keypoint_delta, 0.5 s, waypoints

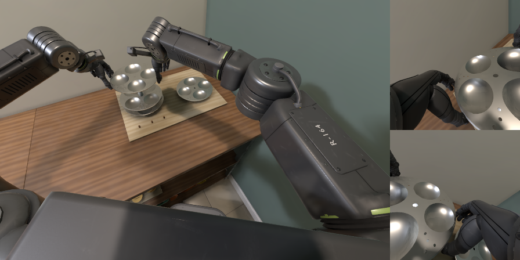R -145 344 492, -17 99 -2, -12 0 99, 59, tips 10 4 104, 17 76 106, 3 75 105, -10 76 102, -23 76 91. L -323 345 456, 17 98 6, 29 0 -96, 59, tips 10 -4 105, 19 -76 105, 5 -75 105, -9 -34 53, -18 -33 48. Base. Camera 502, 0 83 55, 100 0 0

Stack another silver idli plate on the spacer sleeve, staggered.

R495510499500500504499500495t502501500i501498500m500500500r500500500l500501499 L498510499498499503501500492t502496500i501502500m500500500r500499498l500499499 B500500500
